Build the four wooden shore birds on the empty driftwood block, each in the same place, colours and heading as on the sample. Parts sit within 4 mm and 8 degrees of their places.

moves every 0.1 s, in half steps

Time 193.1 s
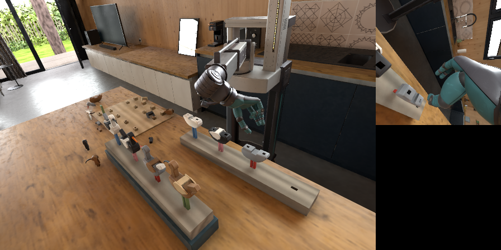C533 R545606402538582456576500566053t515513622i523581623m506581623r492532578l482532570e515565427

hold
hold
hold
B500497500
B501491500
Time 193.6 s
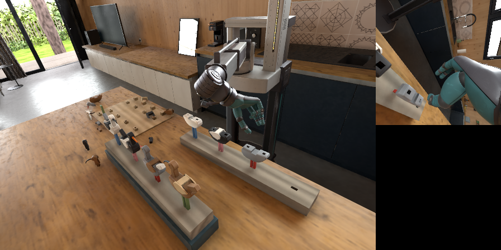C533 R545606402538582457575500566053t515513622i523581623m506581623r492532578l482532570e514565427

B502484500
B502476500
B503470500
B504464500
B504459500
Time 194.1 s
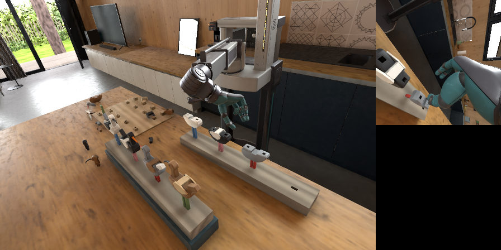C533 R533606410538582456575500566053t515513622i523581623m506581623r492532578l482532570e502565435

B504453500
B505448500
B506443500
B506439500
B506435501
